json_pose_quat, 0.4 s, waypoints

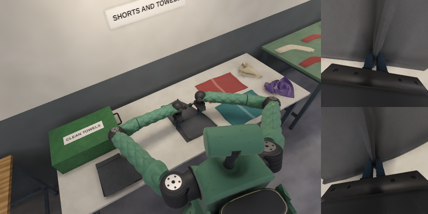R 738 -200 17, 0 0 -100, 99 17 0, 9. L 700 8 18, 0 0 -100, -99 -17 0, 11. Base. Camera -206 293 1317, 65 -11 -75, -29 -95 -11
{"right": {"position": [0.738, -0.200, 0.017], "rotation": [0.001, -0.643, -0.766, 0.001], "gripper": 0.009}, "left": {"position": [0.700, 0.008, 0.018], "rotation": [0.001, -0.765, 0.644, 0.002], "gripper": 0.011}, "base": [0.000, 0.000, 0.000]}

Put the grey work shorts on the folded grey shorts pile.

{"right": {"position": [0.738, -0.200, 0.019], "gripper": 0.004}, "left": {"position": [0.700, 0.008, 0.019], "rotation": [0.001, -0.765, 0.644, 0.003], "gripper": 0.006}}
